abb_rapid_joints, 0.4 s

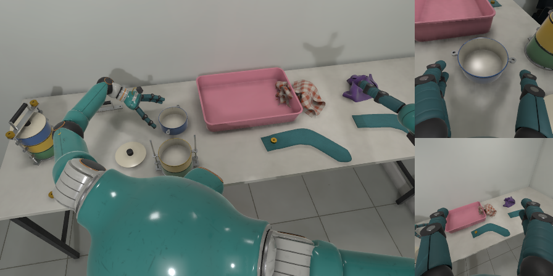R joints 26 83 50 125 -93 84 -57, 386 -375 573, 93 22 -29, 20 -98 -9, 126, tips 0 -75 146, 12 74 147, -12 74 147. L joints 43 56 -26 54 119 -80 -2, 529 348 77, 18 -80 -58, -97 -22 0, 126, tips 0 75 146, 12 -74 146, -12 -74 147. Torso joints 481. Base. Camera -157 -131 987, 56 20 -81, 34 -94 0
T_ROB_R: MoveAbsJ [26.2,82.6,49.6,124.7,-92.8,83.8,-56.8], vmax, fine, tool0;
T_ROB_R: g_MoveTo 126.1;
T_ROB_R: Set_thumb [0.0,-74.9,145.6];
T_ROB_R: Set_index [11.5,73.6,146.7];
T_ROB_R: Set_middle [-11.5,73.6,146.7];
T_ROB_L: MoveAbsJ [42.5,56.5,-26.0,53.6,119.2,-79.9,-2.4], vmax, fine, tool0;
T_ROB_L: g_MoveTo 126.1;
T_ROB_L: Set_thumb [0.0,75.5,146.0];
T_ROB_L: Set_index [11.5,-74.4,146.2];
T_ROB_L: Set_middle [-11.5,-73.8,147.1];
Set_torso [480.8];
Set_base [0.0,0.0,0.0];

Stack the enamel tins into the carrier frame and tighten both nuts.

T_ROB_L: MoveAbsJ [44.3,51.0,-27.7,49.5,116.6,-78.2,-5.5], vmax, fine, tool0;
T_ROB_L: Set_index [11.5,-73.9,146.7];
Set_base [0.0,-0.2,0.0];
